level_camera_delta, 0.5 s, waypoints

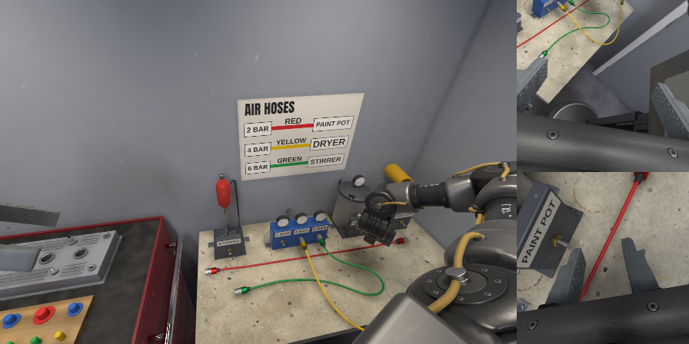R 420 643 539, 42 80 44, 73 -1 -68, 40. L -252 200 170, 76 56 32, 56 -34 -75, 110. Base. Camera 736, 0 56 83, 100 0 0

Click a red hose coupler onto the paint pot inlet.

R644521541501573502500 L500500500 B500500500
